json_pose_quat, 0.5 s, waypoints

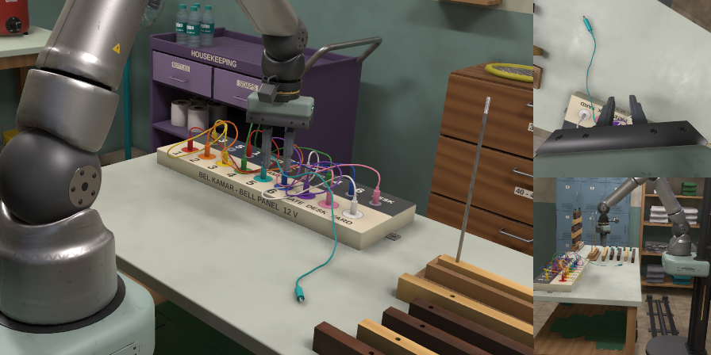R 518 58 165, -2 -2 -100, -49 87 -1, 25. Camera -323 -643 573, 70 60 -37, 67 -74 6
{"arm": {"position": [0.518, 0.058, 0.165], "rotation": [0.011, 0.255, -0.967, 0.007], "gripper": 0.025}}

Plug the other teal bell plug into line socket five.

{"arm": {"position": [0.441, -0.058, 0.121], "rotation": [0.259, 0.333, -0.901, 0.098]}}
